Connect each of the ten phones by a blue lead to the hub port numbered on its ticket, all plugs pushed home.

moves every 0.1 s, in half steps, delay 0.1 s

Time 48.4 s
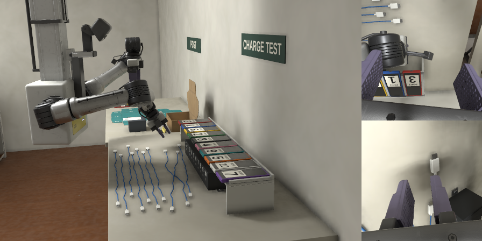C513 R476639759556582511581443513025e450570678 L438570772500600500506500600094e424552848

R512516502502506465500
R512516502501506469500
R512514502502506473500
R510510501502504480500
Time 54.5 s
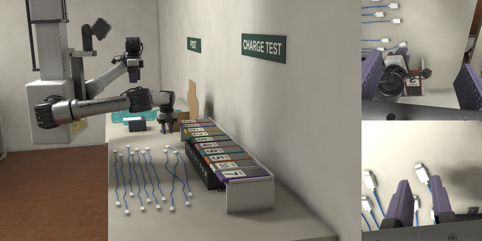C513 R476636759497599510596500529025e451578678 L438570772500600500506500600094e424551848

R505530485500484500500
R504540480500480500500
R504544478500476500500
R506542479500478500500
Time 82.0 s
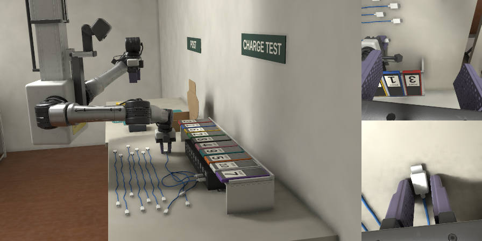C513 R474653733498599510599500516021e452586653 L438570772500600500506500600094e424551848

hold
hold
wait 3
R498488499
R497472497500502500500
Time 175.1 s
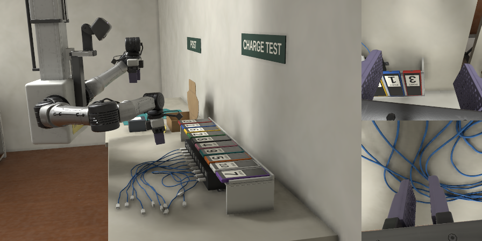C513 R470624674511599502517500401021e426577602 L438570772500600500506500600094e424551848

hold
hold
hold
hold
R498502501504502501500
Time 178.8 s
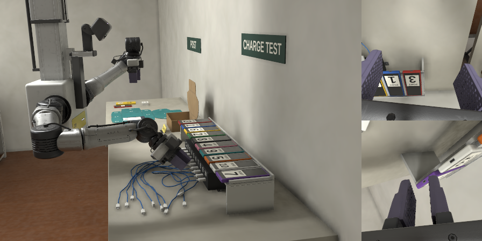C513 R494624584565573480561465571021e384591576 L438570772500600500506500600094e424551848

R422554446532544547500e486504498
R423544458529540544500e490502497
R426536470526536539500e490500497
R432526478523530536500e492502498
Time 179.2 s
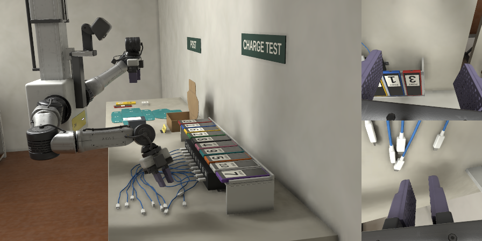C513 R477634575532593483588477541021e381591575 L438570772500600500506500600094e424551848

R438518486522526532500e494502498
R447512490519522529500e490504499
R454508493516518524500
R461506497513514520500
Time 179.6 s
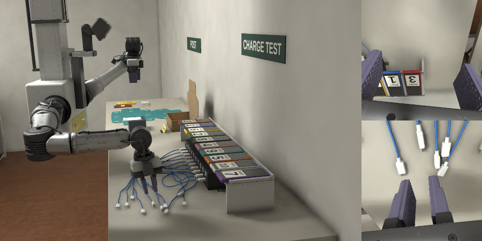C513 R465637572509599494597492523021e379592575 L438570772500600500506500600094e424551848

R470504497510510515500
R480502498507506511500
R490500499505504506500
hold
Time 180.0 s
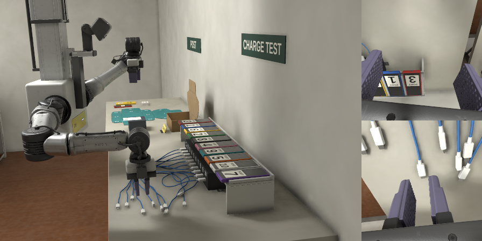C513 R460637572500600500599500517021e378592575 L438570772500600500506500600094e424551848

hold
R500500500
R498500499 B500500501
R495500496 B500500502
R490500493500502500500 B500500504
R486500492 B500500506
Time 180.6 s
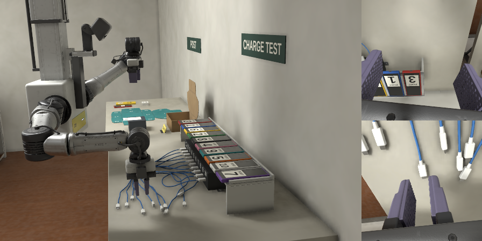C513 R460637572500600500599500517021e378592575 L437570773500600500506500600094e423551849

R483500489500504500500 B500500508
R477500485500504500500 B500500510
R474500482500504500500 B500500512
R470500481500506500500 B500500513
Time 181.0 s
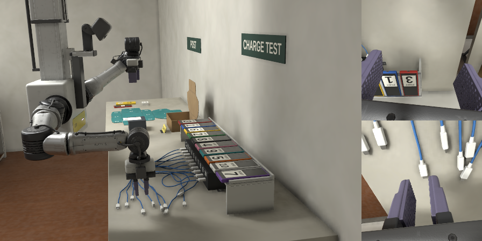C513 R460637572500600500599500517021e378590575 L436570775500600500503500600094e419551851

R467500478500506500500 B500500514
R466500475500506500500 B500500516
R462500474500508500500 B500500518
R458500473500508500500 B500500519
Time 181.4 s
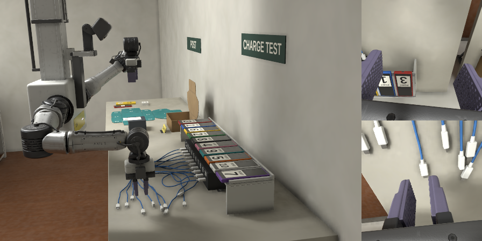C513 R460637572500600500599500517021e378588574 L434570779500600500498500600094e413551854

R457500470499508502500 B500500520
R455500470499508502500 B500500521
R453500469500508500500 B500500521
R450500466500510500500 B500500522
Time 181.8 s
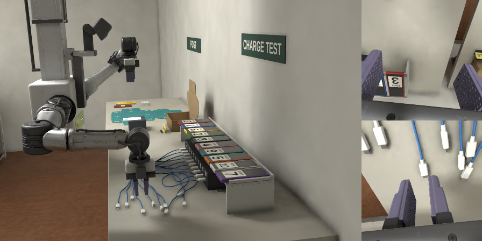C513 R460637572500600500599500517021e378585575 L430570784500600500492500600094e405551857

R448500466500510500500 B500500523
R448500466500510500500 B500500524
R448500466500510500500 B500500524
R446500463500510500500 B500500524
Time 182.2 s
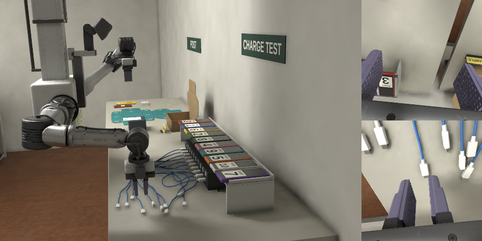C513 R459637571500600500599500516021e378581576 L426570789500600500485500599094e395551861

R446500463500510500500 B500500524
R446500465500508500500 B500500524
R448500466500508500500 B500500524
R448500466502510501500e452492500 B500500524
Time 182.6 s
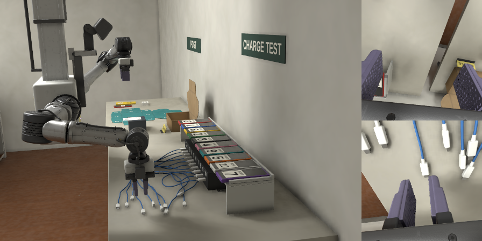C513 R459637571500600500599500517021e379577578 L421570794500600500478500598094e386551863

R450498466500510500500e454490501 B500500523
R451500467500510500500e458484502 B500500523
R453500469500508500500e458488502 B500500522
R455500470500508500500 B500500521
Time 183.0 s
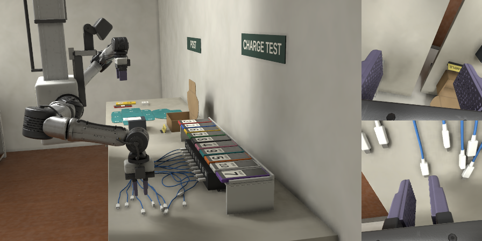C513 R459637571500600500599500516021e379575579 L416570799500600500471500596094e376551865

R457500470500508500500 B500500519
R458500473500508500500 B500500518
R462500474500506500500 B500500517
R465500477499506502500 B500500516
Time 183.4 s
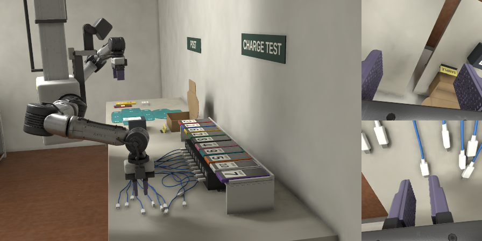C513 R459637571500600500599500516021e380572581 L412570802500600500466500594094e368551867

R469500478500506500500 B500500515
R474500482500506500500 B500500513
R475500484 B500500511
R479500485500504500500 B500500509
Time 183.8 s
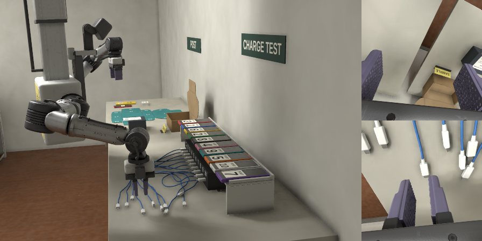C513 R459637571500600500599500516021e381571583 L408570805500600500462500592094e362551867

R483498489500504500500 B500500508
R488498490 B500500506
R493500494 B500500504
R497500497
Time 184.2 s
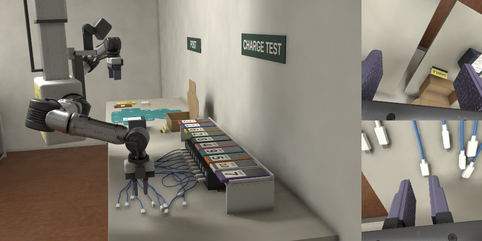C513 R459637571500600500599500517021e381570584 L407570806500600500460500592094e360551867

R498500499500502500500
hold
hold
hold
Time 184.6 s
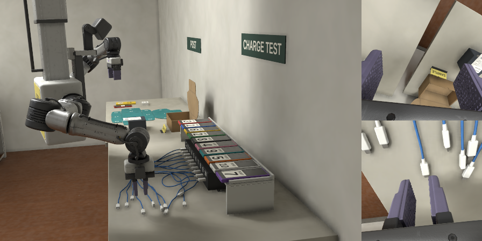C513 R459637571500600500599500516021e381570584 L407570806500600500460500591094e360551867

R502512501
R502526501
R503542503
R505552504
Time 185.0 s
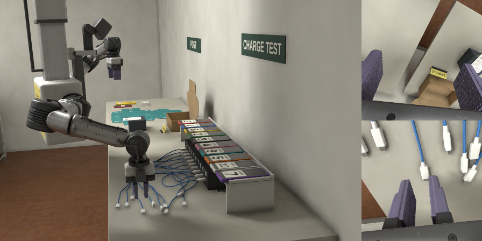C513 R459642571500600500599500516021e383571584 L407570806500600500460500591094e360551867

R505548504
R501540502
R499532502
R500524500
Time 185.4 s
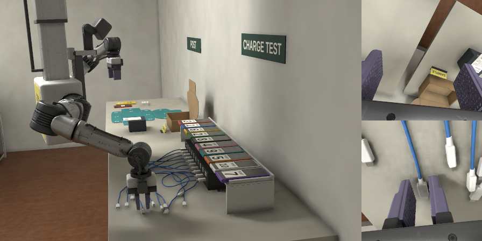C513 R460652572500600500599500516021e386573583 L407570806500600500460500591094e360551867

R500514500
hold
hold
R500500500500500500479
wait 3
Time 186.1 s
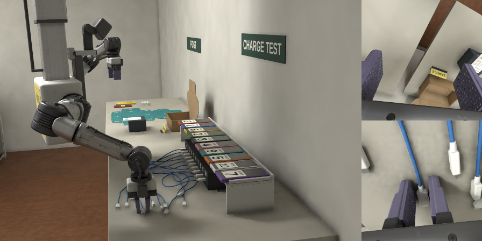C513 R460653572500600500599500516021e386573583 L407570806500600500460500591094e360551867

hold
hold
hold
hold
R500484500
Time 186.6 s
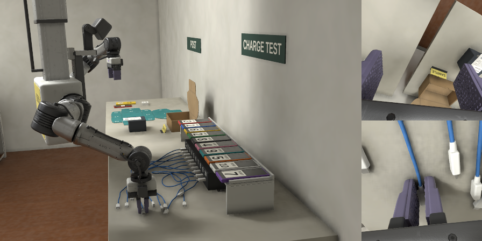C513 R460653572500600500599500516012e386573583 L407570806500600500460500591094e360551867

R496468505500498500500
R494456525500492500500e479488502
R496448549500486500500e479490502
R499444575500480500500e480488503
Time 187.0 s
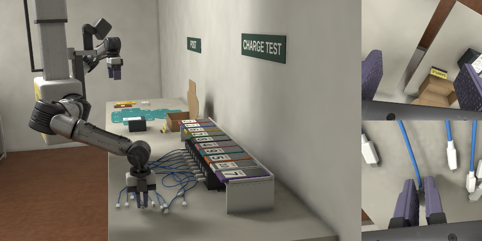C513 R459646576500600500598500520012e382571584 L407570806500600500460500591094e360551867

R500446590500476500500
R500450598502472501500
R501452601502472501500
R502456605502472501500
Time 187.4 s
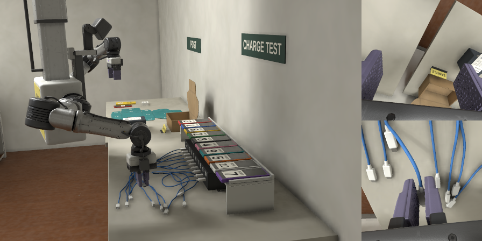C513 R459634595500600500593500538012e381568584 L407570806500600500460500591094e360551867

R502464607502472501500e523506499
R503474609500472500500e534512498
R504480612500472500500e549514498
R504486612501474502500e565516500
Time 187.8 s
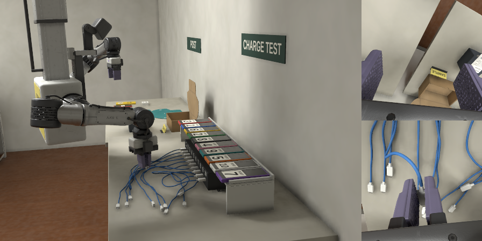C513 R460627619501600499583500556012e388570584 L407570806500600500460500591094e360551867

R507492611502474501500e576524504
R507496611502472501500e584532506
R504496612500472500500
R504496612500474500500
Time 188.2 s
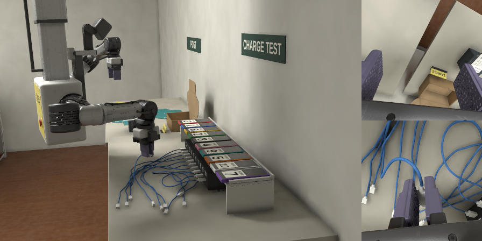C513 R461625643500600500569500572012e406576585 L407570806500600500460500591094e360551867

R506496612502474501500
R506496612502474501500
R506496612500472500500
R507496611500472500500
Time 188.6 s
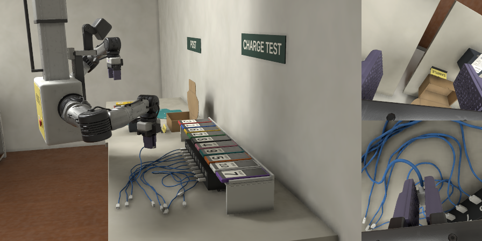C513 R462624667500600500553500585012e432587595 L407570806500600500460500591094e360551867

R506494612500474500500e617548583
R506494612500474500500
R506494612500472500500
R504498612502472501500
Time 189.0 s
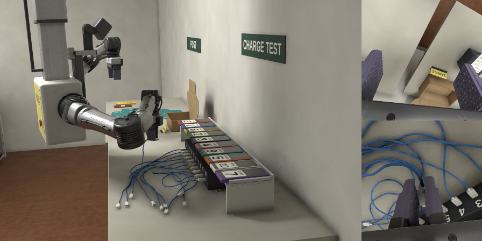C513 R463623692500600499535501594012e456596616 L407570806500600500460500591094e360551867

R506496612502474501500e576502608
R511498612500474500500e566474607
R517498610500472500500e555472602
R522500609502472501500e544472603
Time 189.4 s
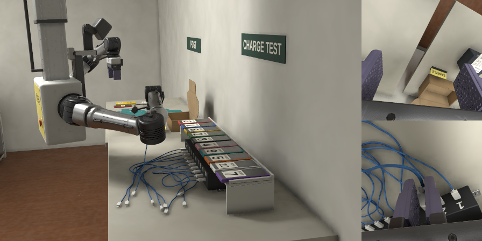C513 R465622716500600499515501599012e471594640 L407570806500600500460500591094e360551867

R526504608502474501500e536480603
R533504608502474499500
R534504604502474499500
R532506595500476500500
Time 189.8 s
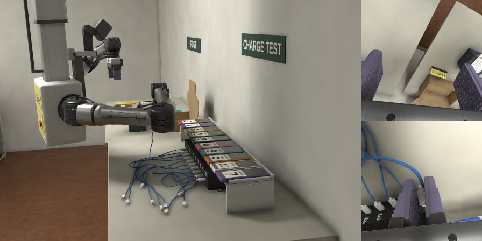C513 R471623740500600500495500600012e478592662 L407570806500600500460500591094e360551867

R530508580500482500500
R525506557502490499500
R519504535
R510502515
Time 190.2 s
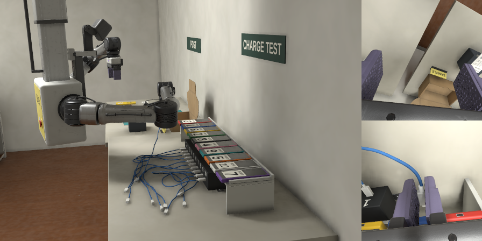C513 R477624755500600500483500599012e479592675 L407570806500600500460500591094e360551867

hold
hold
hold
R505502512
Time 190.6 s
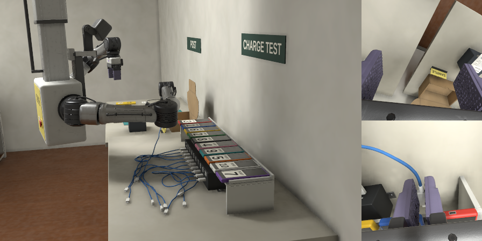C513 R478625756500600500484500599012e479592676 L407570806500600500460500591094e360551867

R509506526
R513508541
R517508549500500500500
R522506538
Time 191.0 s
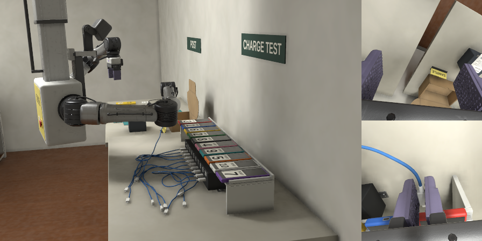C513 R480626764500600500484500599012e478593684 L407570806500600500460500591094e360551867

R525504522
R522502509
R518500503
R518500503
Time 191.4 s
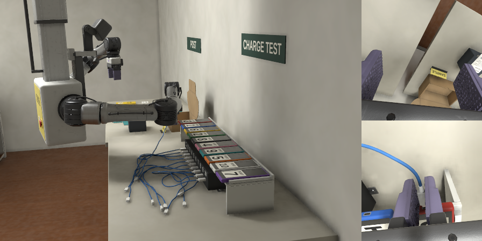C513 R485626767500600500483500599012e478593687 L407570806500600500460500591094e360551867

R520502504
hold
hold
R516502503
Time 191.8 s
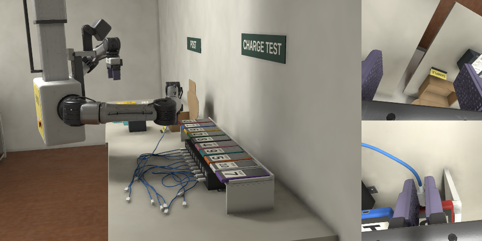C513 R485626767499600500483500599012e478592687 L406570806500600500460500591094e360551867

hold
hold
R520502504
R524502503
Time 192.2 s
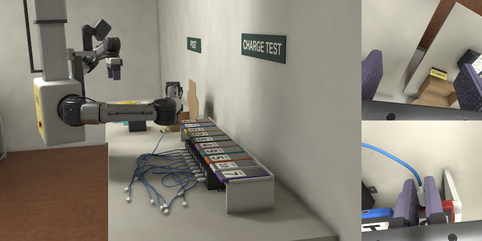C513 R485626767499600500483500599012e478592687 L406570806500600500460500591094e360551867

R530502505
R532502505
Re500494500
hold
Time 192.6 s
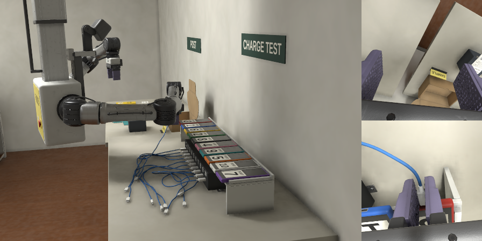C513 R486626767498600499483500599012e478592688 L406570806500600500460500591094e360551867

R514502502
R504502501
R502502501
hold
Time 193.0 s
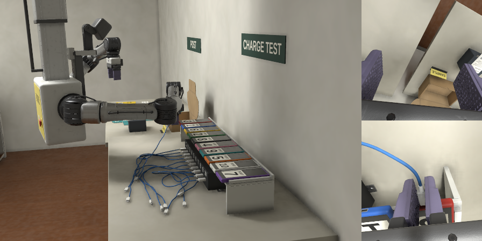C513 R486626767500600500483500599012e478592687 L407570806500600500460500591094e360551867

hold
hold
R502500501
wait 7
R500500500500500500510
R500500500500500500509
hold
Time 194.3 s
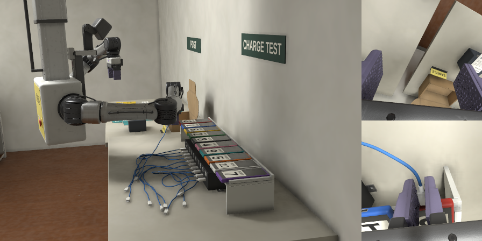C513 R486626767500600500483500599012e478592687 L407570806500600500460500591094e360551867

hold
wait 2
R500500500
R498492499500502500500
R494480498500506500500
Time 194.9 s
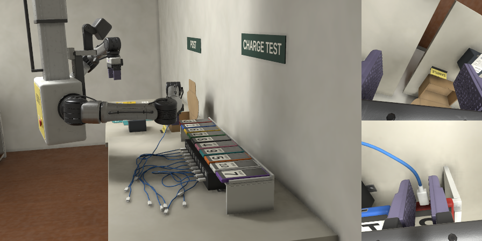C513 R486626767500600500484500599021e478592687 L407570806500600500460500591094e360551867

R486466485500514500500
R479458465500522500500
R478466435500526500500e505470435
R479484408500528500500e501468406 Le498496501
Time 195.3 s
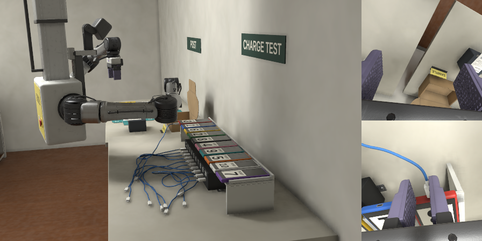C513 R483619762500600500496500600021e479587679 L407570806500600500460500591094e360551867

R482496392500530500500e496486394
R481502388499530502500e489500390
R481502390499530502500
R481502390499530502500
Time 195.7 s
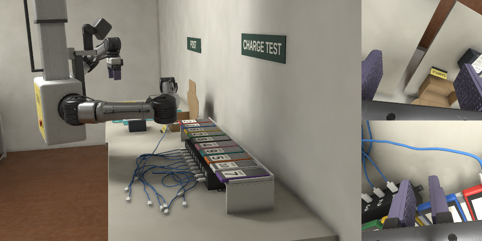C513 R478618739500600500518500598021e477586656 L407570806500600500460500591094e359551867

R481502388499530502500
R481500388500530500500
R481500390498530499500
R481502390498530501500
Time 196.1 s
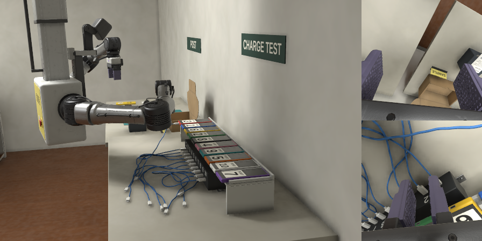C513 R474618716501600501540499592021e468586632 L407570806500600500460500591094e359551867

R481502390499530502500
R481502390500530500500
R479506389500530500500
R478510391499530502500
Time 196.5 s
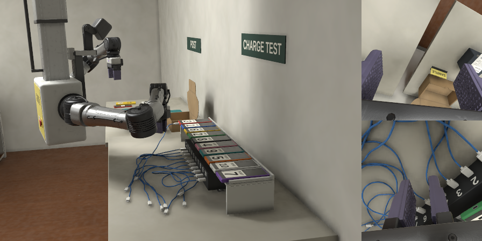C513 R470618692501600500559499580021e451587610 L407570806500600500460500591094e359551867

R475514394499530502500
R473518394500530500500
R471520393498530499500
R471522395498530501500
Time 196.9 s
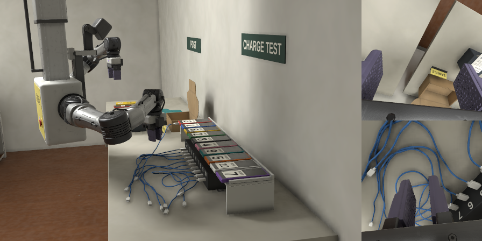C513 R465622668500600501576499565021e427585592 L407570806500600500460500591094e359551867

R472522398500530500500
R470522397500530500500
R469524395500530500500e377490472
R471524395500530500500e384494482
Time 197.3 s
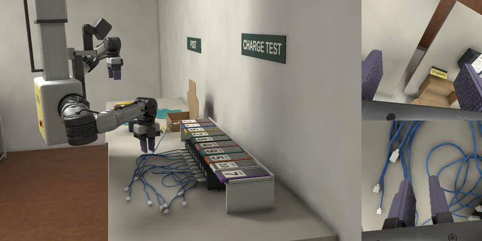C513 R458627645500600500589500546021e400582584 L407570806500600500460500591094e359551867

R472522398500530500500e394490491
R471522395498530501500e402488498
R471522395498530499500e408494502
R471522395500530500500
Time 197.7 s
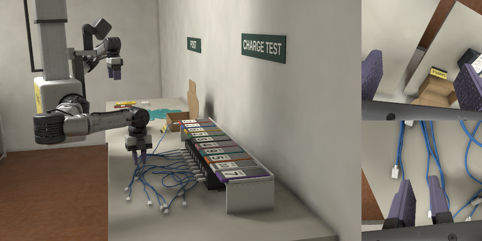C513 R452632622500600500597500525021e378581583 L407570806500600500460500591094e359550867

R472522404500526500500
R475520415498524499500
R482514434498520499500e460500507
R488510455500514500500e480508504
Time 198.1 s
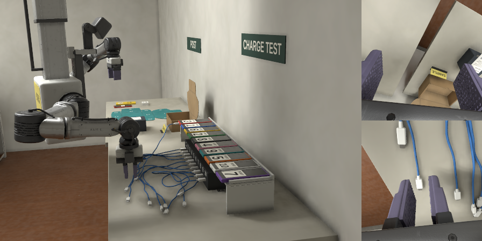C513 R446636603500600500600500505021e366579584 L407570806500600500460500591094e359550867

R493504475e489502503
Re498498501
R501502498
hold
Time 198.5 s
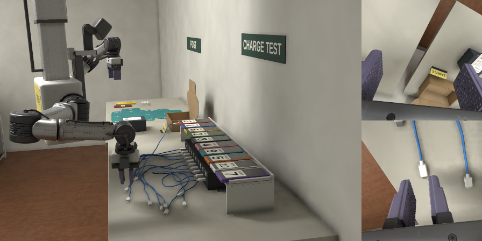C513 R445637598500600501600500501021e365580585 L407570806500600500460500591094e359550867

hold
R500506500
R500518500500502500500
R501534502
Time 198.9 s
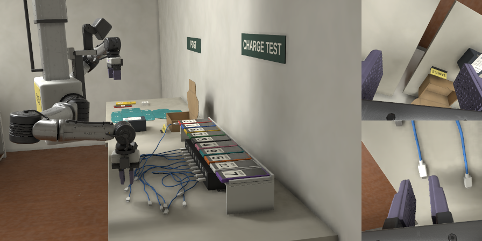C513 R445638598500600500600500501021e365580585 L407570806500600500460500591094e359551867

R501550502
R500552500
R500542500e507512498
R500532500e509510498
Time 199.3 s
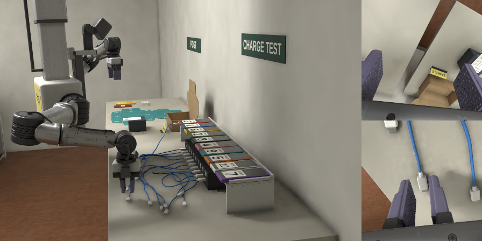C513 R445648598500600500600500500021e367582584 L407570806500600500460500591094e359551867

R500528500e509506498
R500520500e504506499
hold
hold
